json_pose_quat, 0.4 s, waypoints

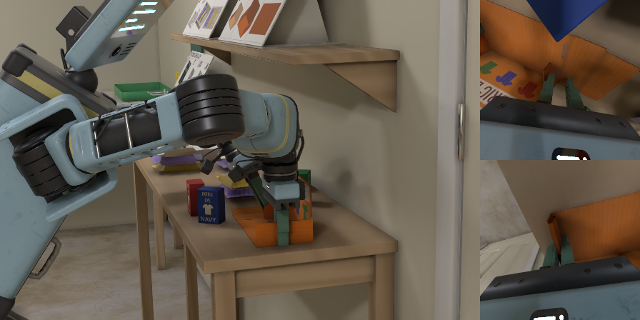R 512 -211 14, 1 0 -100, 3 100 1, 6. L 537 -2 31, 39 -32 -86, 5 94 -33, 22. Base. Camera 116 -1609 461, 22 96 -20, 97 -23 -3
{"right": {"position": [0.512, -0.211, 0.014], "rotation": [0.007, 0.017, 1.000, 0.002], "gripper": 0.006}, "left": {"position": [0.537, -0.002, 0.031], "rotation": [0.200, -0.010, 0.965, -0.168], "gripper": 0.022}, "base": [0.000, 0.000, 0.000]}

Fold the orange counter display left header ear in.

{"right": {"position": [0.512, -0.212, 0.010], "rotation": [0.004, 0.016, 1.000, 0.001]}, "left": {"position": [0.555, -0.037, 0.031], "rotation": [0.219, -0.012, 0.961, -0.168]}}
